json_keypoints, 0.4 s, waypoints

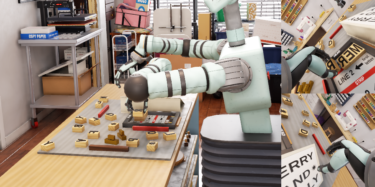R 539 -164 119, 0 0 -100, 94 34 0, 52, tips 13 7 104, 18 72 105, 3 72 106. L 449 31 66, 0 0 -100, -100 -1 0, 36, tips 13 -13 105, 18 -61 106, 4 -61 106. Base. Camera 42 1784 617, 21 -94 -26, -98 -21 -3
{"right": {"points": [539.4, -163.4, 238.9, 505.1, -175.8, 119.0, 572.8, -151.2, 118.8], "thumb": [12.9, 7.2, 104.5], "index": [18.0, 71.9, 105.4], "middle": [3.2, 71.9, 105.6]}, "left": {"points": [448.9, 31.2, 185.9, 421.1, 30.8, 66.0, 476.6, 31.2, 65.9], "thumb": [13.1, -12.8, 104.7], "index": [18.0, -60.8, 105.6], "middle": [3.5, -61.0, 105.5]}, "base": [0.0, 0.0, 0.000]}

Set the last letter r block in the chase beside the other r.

{"right": {"points": [539.4, -163.3, 239.0, 504.8, -175.8, 119.1, 573.0, -151.3, 118.8], "thumb": [13.0, 7.1, 104.5], "index": [17.9, 71.4, 105.4], "middle": [3.2, 71.3, 105.6]}, "left": {"points": [451.3, 31.4, 171.5, 431.2, 30.9, 51.4, 472.0, 30.1, 51.5], "thumb": [13.9, -24.1, 103.4], "index": [17.8, -53.9, 104.4], "middle": [3.6, -56.2, 104.4]}, "base": [0.0, -0.1, 0.000]}
